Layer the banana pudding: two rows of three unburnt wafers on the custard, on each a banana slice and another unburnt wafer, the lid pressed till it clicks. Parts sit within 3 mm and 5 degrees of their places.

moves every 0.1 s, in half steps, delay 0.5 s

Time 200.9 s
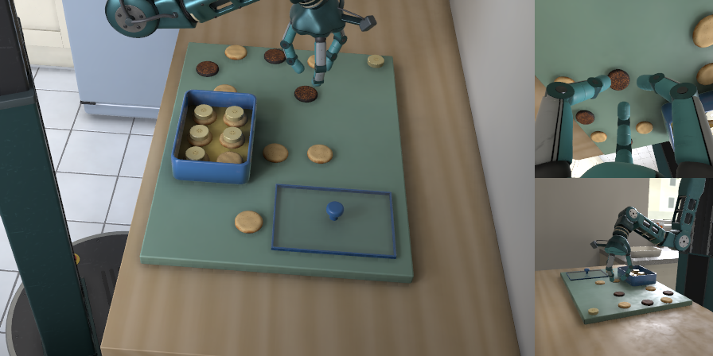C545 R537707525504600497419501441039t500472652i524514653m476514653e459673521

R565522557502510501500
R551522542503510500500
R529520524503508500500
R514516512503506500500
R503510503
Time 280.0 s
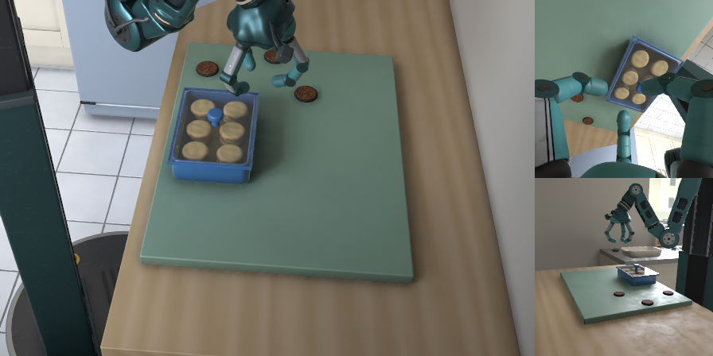C545 R508680478497600501401497517045t500469637i527516637m473516636e460672509

hold
hold
hold
hold
hold
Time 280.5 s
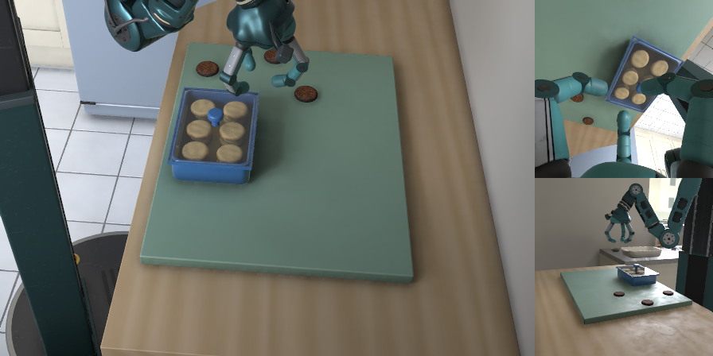C545 R508680478497600501401497517045t500469637i527516637m473516636e460672509

hold
hold
hold
hold
hold
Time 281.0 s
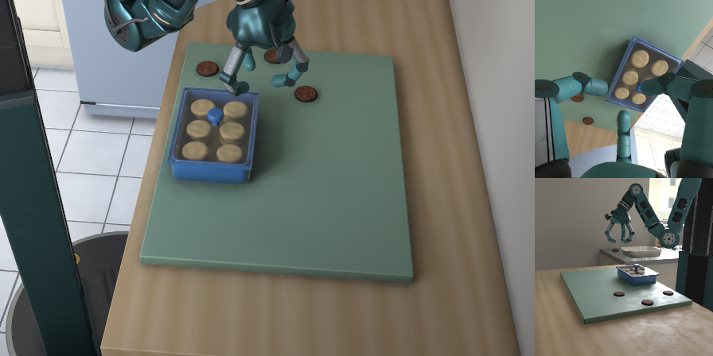C545 R508680478497600501401497517045t500469637i527516637m473516636e460672509

done
